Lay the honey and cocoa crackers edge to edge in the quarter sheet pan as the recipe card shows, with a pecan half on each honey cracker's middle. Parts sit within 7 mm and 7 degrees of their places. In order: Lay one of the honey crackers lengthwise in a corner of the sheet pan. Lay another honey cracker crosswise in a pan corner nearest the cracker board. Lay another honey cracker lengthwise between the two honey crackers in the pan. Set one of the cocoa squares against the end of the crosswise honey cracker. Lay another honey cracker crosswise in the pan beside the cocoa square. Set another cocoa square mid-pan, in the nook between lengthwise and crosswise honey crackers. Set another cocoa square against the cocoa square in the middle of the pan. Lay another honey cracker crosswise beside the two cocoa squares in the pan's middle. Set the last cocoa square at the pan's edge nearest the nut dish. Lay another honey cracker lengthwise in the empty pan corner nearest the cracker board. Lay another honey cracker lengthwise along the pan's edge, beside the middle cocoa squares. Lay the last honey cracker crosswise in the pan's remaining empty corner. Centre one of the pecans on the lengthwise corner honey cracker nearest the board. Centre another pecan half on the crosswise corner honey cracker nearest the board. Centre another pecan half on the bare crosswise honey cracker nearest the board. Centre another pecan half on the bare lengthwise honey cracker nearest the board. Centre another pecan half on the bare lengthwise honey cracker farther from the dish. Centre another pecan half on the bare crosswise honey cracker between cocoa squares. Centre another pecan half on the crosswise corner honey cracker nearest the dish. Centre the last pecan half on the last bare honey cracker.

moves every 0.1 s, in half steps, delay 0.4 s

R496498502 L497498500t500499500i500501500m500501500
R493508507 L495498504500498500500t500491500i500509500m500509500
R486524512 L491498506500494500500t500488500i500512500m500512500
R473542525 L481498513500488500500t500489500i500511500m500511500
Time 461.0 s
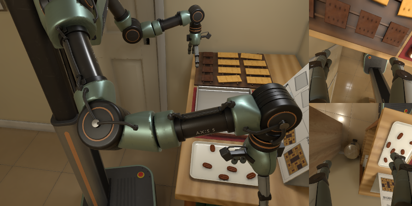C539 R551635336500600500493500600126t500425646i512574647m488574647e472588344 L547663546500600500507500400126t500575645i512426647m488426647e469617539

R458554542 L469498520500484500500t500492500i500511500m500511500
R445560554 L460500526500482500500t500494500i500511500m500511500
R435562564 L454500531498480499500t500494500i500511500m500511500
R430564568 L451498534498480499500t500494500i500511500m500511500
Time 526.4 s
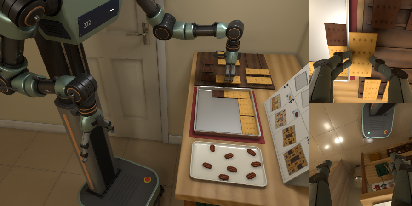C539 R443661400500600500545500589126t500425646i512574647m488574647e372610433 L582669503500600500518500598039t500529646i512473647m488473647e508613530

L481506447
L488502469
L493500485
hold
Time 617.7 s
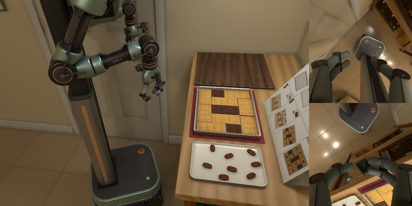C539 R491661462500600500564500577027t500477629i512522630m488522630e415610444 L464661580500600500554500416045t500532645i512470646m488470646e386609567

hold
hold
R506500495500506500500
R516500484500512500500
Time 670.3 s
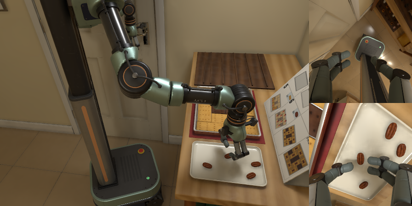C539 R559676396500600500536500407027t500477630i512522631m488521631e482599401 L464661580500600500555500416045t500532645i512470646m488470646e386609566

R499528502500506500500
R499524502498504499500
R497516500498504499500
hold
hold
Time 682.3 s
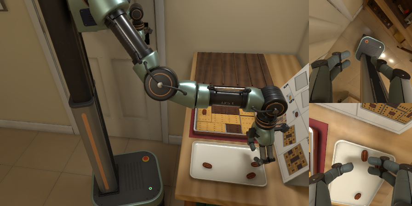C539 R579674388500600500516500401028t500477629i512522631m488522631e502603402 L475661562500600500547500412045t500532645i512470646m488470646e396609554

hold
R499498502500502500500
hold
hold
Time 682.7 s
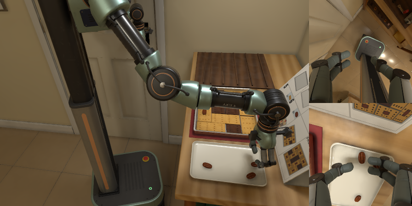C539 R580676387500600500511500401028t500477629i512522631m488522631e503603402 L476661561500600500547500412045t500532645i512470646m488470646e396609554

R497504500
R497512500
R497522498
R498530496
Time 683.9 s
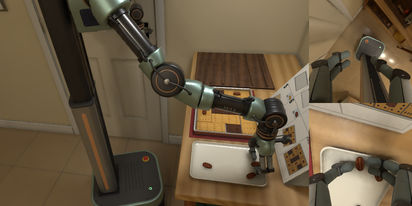C539 R580683386500600500509500400027t500477629i512521629m488522631e506602405 L475661561500600500547500412045t500532645i512470646m488470646e396609554

Rt500503500i500496501m500495500
Rt500502500i500496501m500495500
Rt500502500i500496501m500495500
Rt500503500i500496501m500495500
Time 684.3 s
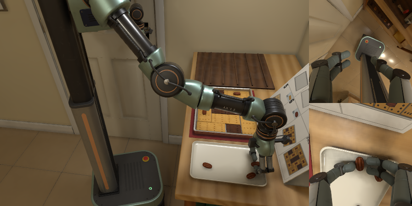C539 R580683385500600499509499400019t500482629i512518629m488518630e506602405 L475661561500600500547500412045t500532645i512470646m488470646e396609554

Rt500499500i500496501m500499500
Rt500500499i500501500
Rt500502498i500501500m500499499
hold
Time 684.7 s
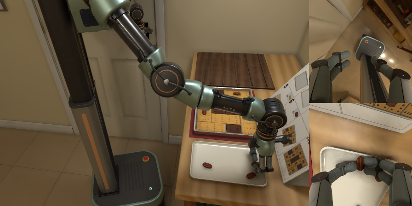C539 R580683385500600499509499400012t500484630i512514630m488513631e506602405 L475661561500600500547500412045t500532645i512470646m488470646e396609554

Ri500499501m500498499
hold
hold
R497490500
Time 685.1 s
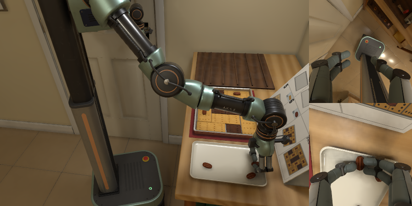C539 R580683386500600500509500400012t500484629i512514629m488513631e506602405 L475661561500600500547500412045t500532645i512470646m488470646e396609554

R498480503
R496468512500502500500
R493460527500506500500
R486464551500510500500
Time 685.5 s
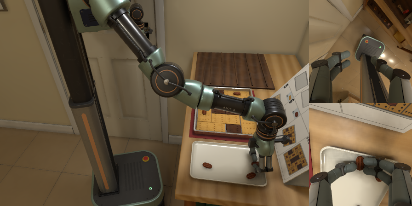C539 R580683386500600500509500400012t500484629i512514630m488513631e506602405 L475661561500600500547500412045t500532645i512470646m488470646e396609554

R481470575500512500500
R477484599500512500500
R476494610500512500500
R474498616500512500500
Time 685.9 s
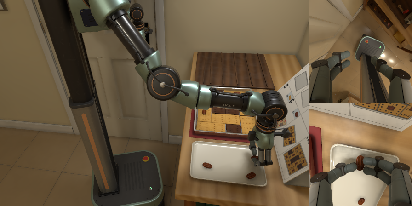C539 R580677389500600500506500400011t500484629i512513630m488513631e503603404 L476661561500600500547500412045t500532645i512470646m488470646e396609554

R475500615500512500500
R473502614502512501500
R475502612502512501500
R476502600500512500500
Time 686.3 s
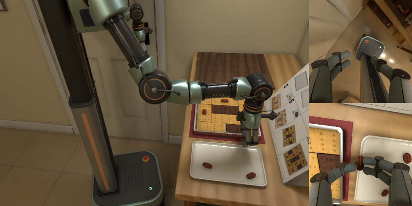C539 R575674410500600499497499400011t500484629i512513630m488513631e496611409 L475661561500600500547500412045t500532645i512470646m488470646e396609554

R479502585500512500500
R484502560500510500500
R491502537502508501500
R494500518
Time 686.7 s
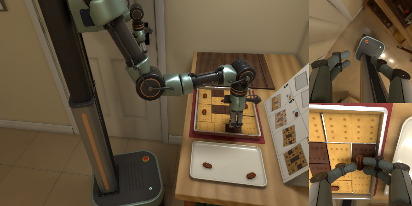C539 R570675434500600500488500401011t500484629i512513630m488513631e491617424 L475661562500600500547500412045t500532645i512470646m488470646e396609554

hold
hold
L498498499
hold
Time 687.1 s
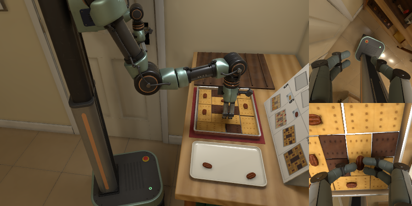C539 R567675445499600500481500402011t500484629i512513630m488513631e489619435 L475661562500600500547500412045t500532645i512470646m488470646e396609554

hold
hold
R498498499
R500500497
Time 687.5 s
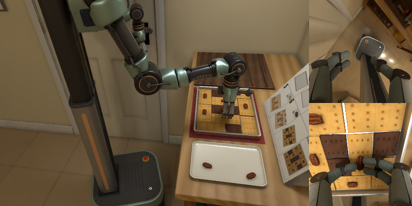C539 R567676446499600500481500402011t500484629i512513630m488513631e489619435 L476661561500600500547500412045t500532645i512470646m488470646e397609554

hold
R498498499498500499500
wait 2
R497502500501498498500
R496508499501494498500
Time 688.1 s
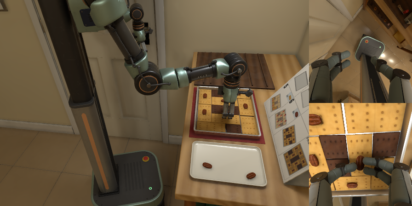C539 R567676445499600500481500402011t500484629i512513630m488513631e489619435 L476661561500600500547500412045t500532645i512470646m488470646e397609554

R497516498500486500500
R497522498500482500500t500502500m500497499
R498520499500484500500
R496514499500490500500
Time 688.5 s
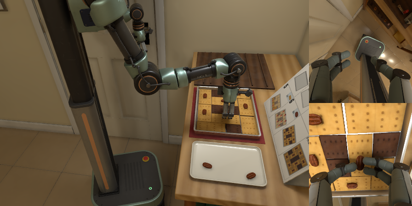C539 R567676445500600500483500402011t500484629i512513630m488513631e489619435 L476661562500600500547500412045t500532645i512470646m488470646e397609553

Rt500500499m500499499
Rt500499499i500501500m500501500
Rt500497499i500503500m500503500
Rt500496500i500506500m500507500
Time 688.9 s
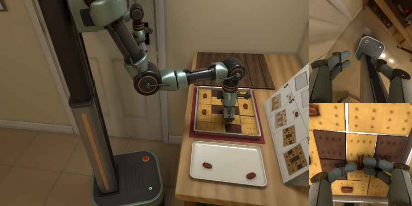C539 R567681445500600500493500400011t500484630i512513630m488513631e488620435 L476661561500600500547500412045t500532645i512470646m488470646e397609553

R498498499
Rm500503500
Rm500501500
hold
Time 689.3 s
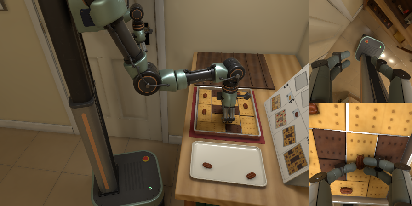C539 R567681445500600500494500400014t500482629i512514630m488514631e488620435 L476661562500600500547500412045t500532645i512470646m488470646e397609553

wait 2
R498490499
R497484500
R497486500
R497494500
hold
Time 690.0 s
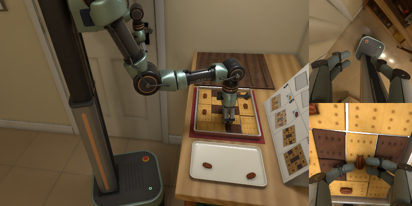C539 R567681445500600500494500400021t500480629i512519630m488518631e488620435 L476661562500600500547500412045t500532645i512470646m488470646e397609554

hold
R498494499t500497500i500503500m500503500
R497488498
R494482491
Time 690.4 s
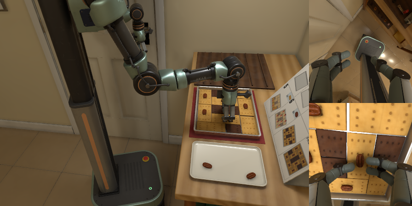C539 R567679445500600500494500400021t500480629i512519630m488518631e488620435 L476661562500600500547500412045t500532645i512470646m488470646e397609554

R488478479500504500500
R477480459500508500500
R467486440500510500500
R459492422500510500500
R452496412500510500500
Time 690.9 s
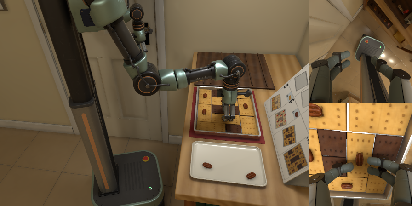C539 R567677444500600500494500400026t500478629i512521630m488521631e488620434 L476661562500600500547500412045t500532645i512470646m488470646e397609554

R452498409500510500500
R453500410502510501500
R454500409500510500500
R453500408500510500500
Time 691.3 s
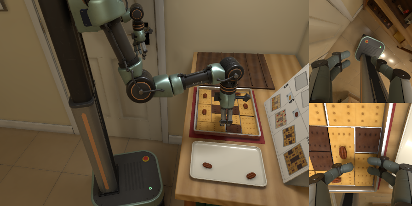C539 R561674432500600500488500401027t500477629i512521630m488521631e482620423 L476661562500600500547500412045t500532645i512470646m488470646e397609554

R453502410500510500500
R452506409500512500500
R456506417500512500500
R463504432500510500500
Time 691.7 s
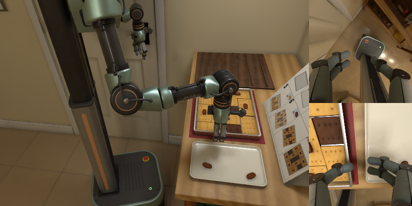C539 R551674413500600500480500402027t500477629i512521630m488521631e472615401 L476661561500600500547500412045t500532645i512470646m488470646e397609554

R473504452500508500500
R484502471500506500500
R492500487
hold
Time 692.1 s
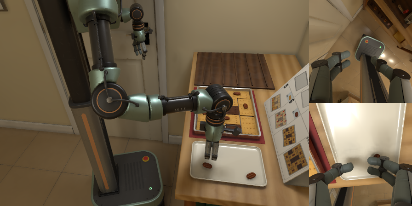C539 R542676394500600500472500404027t500477629i512521630m488521631e465602382 L475661561500600500547500412045t500532645i512470646m488470646e397609554

hold
hold
hold
hold
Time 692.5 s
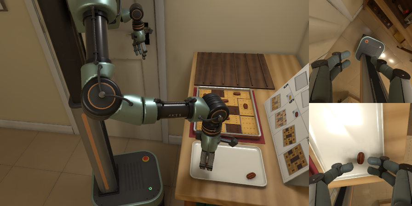C539 R538676387500600500468500405027t500477629i512521630m488521631e462595376 L475661561500600500547500412045t500532645i512470646m488470646e397609554

R499498504
hold
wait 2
R499504502500504500500
R499512502500508500500
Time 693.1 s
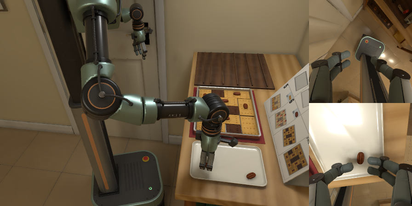C539 R538676387500600500468500405027t500477629i512521630m488521631e462595376 L475661561500600500547500412045t500532645i512470646m488470646e397609554

R500522500500514500500
R498528499500516500500
R500524500500514500500
R500516500498510499500
R499506502
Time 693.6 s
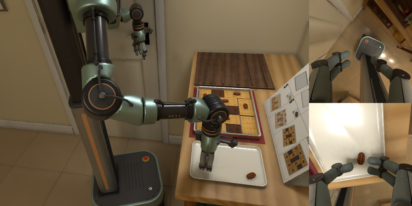C539 R538678387500600500466500406027t500477629i512521630m488521631e462597377 L475661561500600500547500412045t500532645i512470646m488470646e397609553

R496502502500502500500
hold
Rt500506500i500496500m500496500
Rt500507500i500495500m500495500
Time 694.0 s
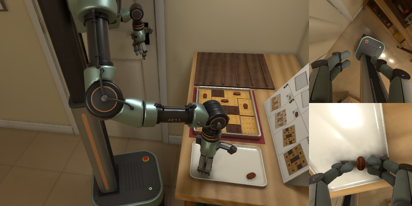C539 R538683387500600500457500410027t500477629i512521630m488521631e463601380 L476661561500600500547500412045t500532645i512470646m488470646e397609553

Ri500495500m500495500
Rt500503500i500495500m500495500
Rt500502500i500495500m500495500
Rt500502500i500495500m500495500
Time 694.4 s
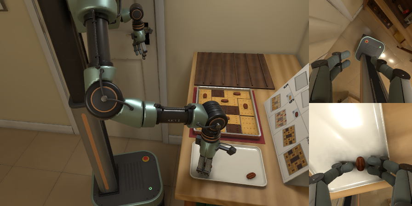C539 R538683387500600500456500410025t500478629i512521630m488520631e462601381 L475661561500600500547500412045t500532645i512470646m488470646e397609553

Rt500500501i500495500m500495500
Rt500500499i500499499m500499499
hold
hold
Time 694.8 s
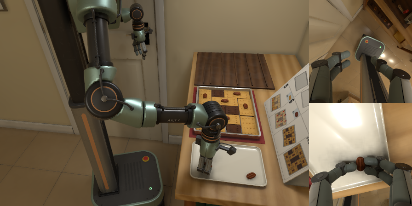C539 R538683387500600500456500410013t500484629i512514630m488514631e462601381 L475661561500600500547500412045t500532645i512470646m488470646e397609554

Rt500503499i500498499m500498499
R500496500
R499488502
R499478504
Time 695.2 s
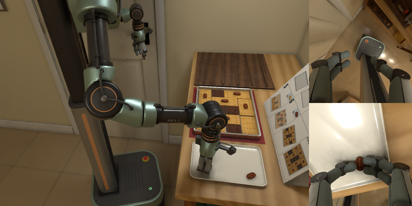C539 R538683387500600500456500410012t500483630i512513631m488513631e462601381 L475661561500600500547500412045t500532645i512470646m488470646e397609554

R502468511500496500500
R507462525500494500500
R511466550500490500500
R517472576500488500500
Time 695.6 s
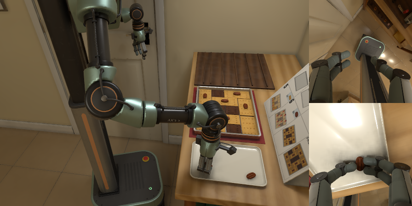C539 R538683387500600500456500410012t500484630i512513630m488513631e462600380 L475661561500600500547500412045t500532645i512470646m488470646e397609554

R522484597500486500500
R527494610500486500500
R528500613500486500500
R526502609500486500500
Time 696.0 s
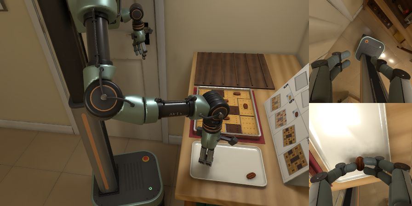C539 R539676392500600500460500408012t500484630i512513631m488513631e463599379 L475661561500600500547500412045t500532645i512470646m488470646e397609553

R524504601500486500500
R520504585500486500500
R513502561500488500500
R507500535500492500500
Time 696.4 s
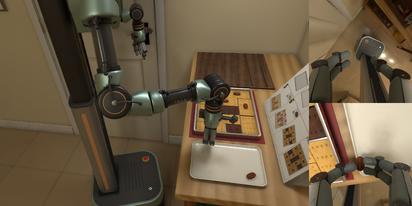C539 R545674413500600500469500405012t500484630i512513631m488513631e467614398 L475661561500600500547500412045t500532645i512470646m488470646e397609553

R503500517
hold
hold
hold
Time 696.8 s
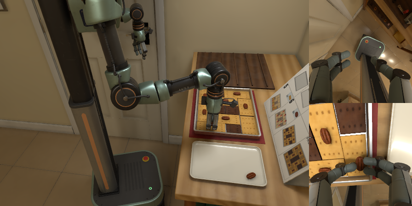C539 R549675431500600500479500402012t500484630i512513631m488513631e471621418 L476661562500600500547500412045t500532645i512470646m488470646e397609553

hold
hold
R498498499
R497500498
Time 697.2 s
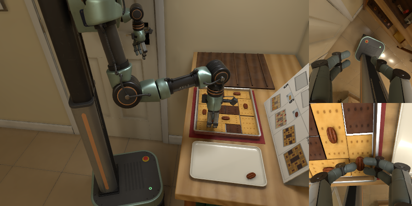C539 R550675434500600500480500402012t500484630i512513631m488513631e472622421 L476661561500600500547500412045t500532645i512470646m488470646e397609553

hold
R498498499
hold
hold
R499504502496498499500
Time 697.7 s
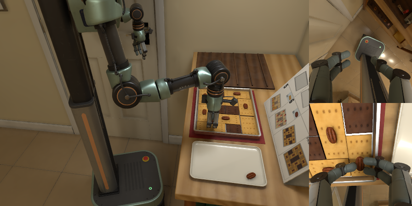C539 R550676433500600500480500402012t500484630i512513631m488513631e472622421 L476661561500600500547500412045t500532645i512470646m488470646e397609554

R499510502490498500500
R499518502483498503500
R499520502479496505500
R498518503480496503500
R499512502487498501500i500498500m500498500
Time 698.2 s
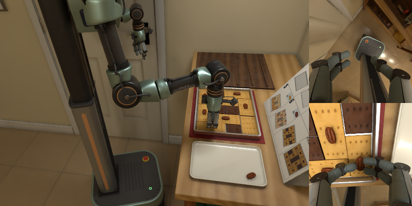C539 R550676433500600498481498402012t500484630i512513631m488513631e472622421 L476661561500600500547500412045t500532645i512470646m488470646e397609554

R497506500t500501500i500499500m500499500
Rt500499500i500501500m500501500
Rt500497500i500502500m500502500
Rt500496500i500504500m500504500
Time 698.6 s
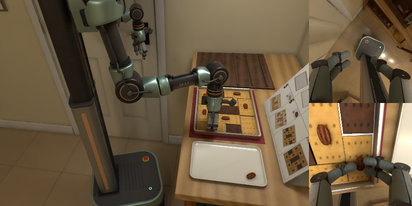C539 R550680433498599485483485403012t500484630i512513631m488513631e473623430 L476661562500600500547500412045t500532645i512470646m488470646e397609553

Ri500504500m500505500
hold
hold
hold
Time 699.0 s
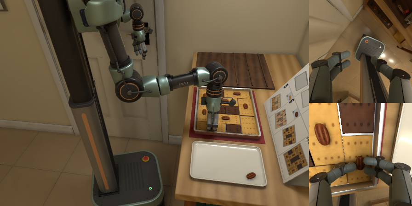C539 R550681433498599484483484403015t500482630i512515631m488514631e473623431 L475661561500600500547500412045t500532645i512470646m488470646e397609553

hold
hold
R498492499
R498484499
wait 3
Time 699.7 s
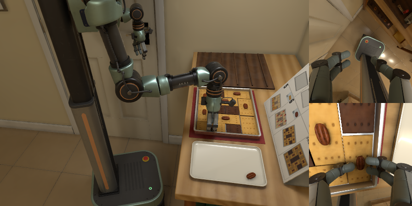C539 R550681433498599484483484403021t500480630i512518631m488518631e472623431 L476661561500600500547500412045t500532645i512470646m488470646e397609554

R500492500t500497500i500504500m500503500
R498486499503498500500
R503482490508494499500
R506480477511490498500
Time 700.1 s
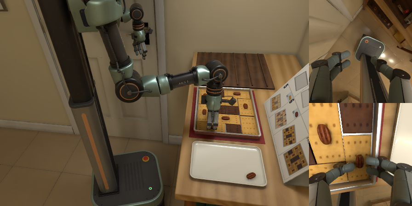C539 R550679433498599484483484403021t500480630i512518631m488518631e472623431 L476661561500600500547500412045t500532645i512470646m488470646e397609554

R514482456513484499500
R521486436513478499500
R529490420510474500500
R532496413510474500500
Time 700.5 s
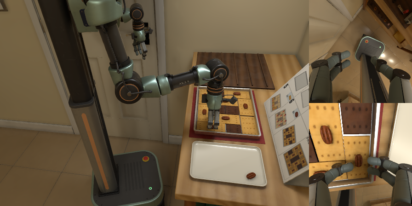C539 R550676432499599488486488402027t500477630i512522631m488521631e473623428 L476661562500600500547500412045t500532645i512470646m488470646e397609554

R534496407510476500500
R534498407507476500500
R535498409503476500500
R534500407500474500500
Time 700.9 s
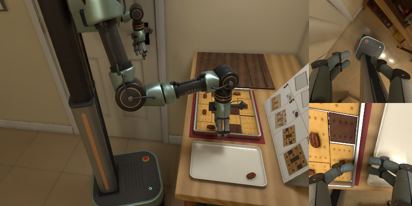C539 R556674418500600495502495400027t500477630i512522631m488521631e476619413 L476661561500600500547500412045t500532645i512470646m488470646e397609554

R534502411500474500500
R534504411500476500500
R531504419498476499500
R525504430498476499500
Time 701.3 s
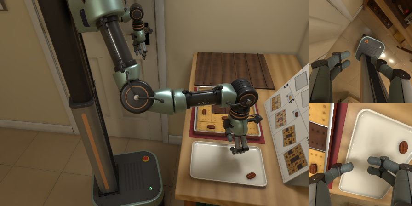C539 R563674398500600500520500402027t500477630i512522631m488521631e483611399 L476661561500600500547500412045t500532645i512470646m488470646e397609554

R516502453498480499500
R508500471498486499500
R502498487498492499500
hold
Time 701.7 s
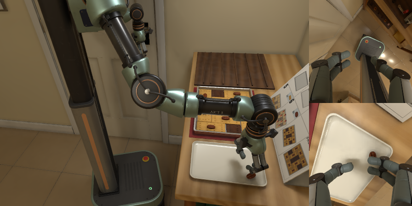C539 R570676380500600500537501407027t500477630i512522631m488521631e492604394 L476661561500600500547500412045t500532645i512470646m488470646e397609554

hold
hold
R499498502
hold
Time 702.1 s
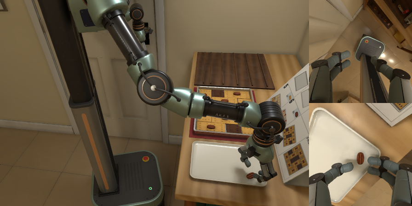C539 R572676374500600500545500411027t500477630i512522631m488521631e497601394 L476661561500600500547500412045t500532645i512470646m488470646e397609553

R499500502
R499506502500502500500
R497516500500506500500
R497526500501510498500
R499528502501510498500
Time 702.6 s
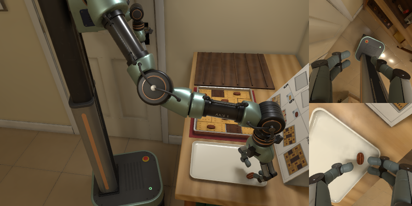C539 R573677374500600500545500411027t500477630i512522631m488521631e497601394 L476661561500600500547500412045t500532645i512470646m488470646e397609553

R498520503500508500500
R499510502
hold
hold
